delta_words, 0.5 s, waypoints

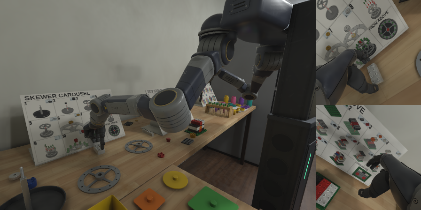R 263 177 1038, 0 100 0, -79 0 61, 71, tips 15 4 125, 24 89 125, 6 89 125, -10 40 66, -21 39 60. L -270 330 646, 0 100 0, 65 0 -76, 74, tips 15 -2 124, 24 -91 126, 7 -91 125, -10 -40 66, -21 -40 59. Base. Camera 373, 1 21 98, 100 -2 0

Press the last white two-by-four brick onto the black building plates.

R right 0 close 1t500500500i500500500m500500500r500500499l500500500 L left 1 down 21 near 1 tipaway 0 close 1t500500500i500501500m500500500r500500500l500500500 B500500500
